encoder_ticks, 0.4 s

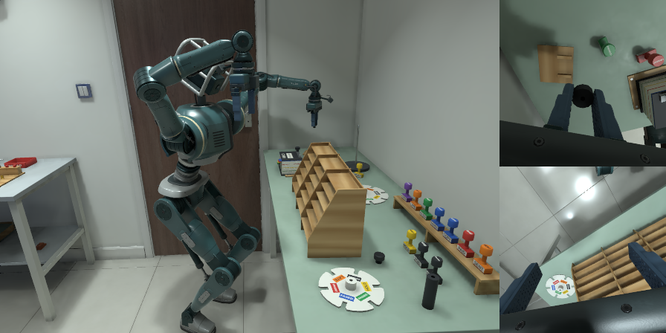R joints -8 136 37 89 -42 108 -154, 356 -323 415, 0 0 -100, 0 100 0, 110. L joints -23 124 8 75 -56 81 -19, 431 546 199, 1 1 -100, -18 -98 -1, 24. Torso joints 291. Base. Camera 724 -1258 594, -34 88 -33, 94 35 -4
1953,3599,2472,3055,1572,3282,299,110,1787,3455,2138,2903,1416,2974,1835,24,291,0,0,2048

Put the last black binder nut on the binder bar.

1953,3598,2472,3055,1572,3282,299,110,1869,3584,2063,3108,1525,2871,2531,0,291,0,0,2048
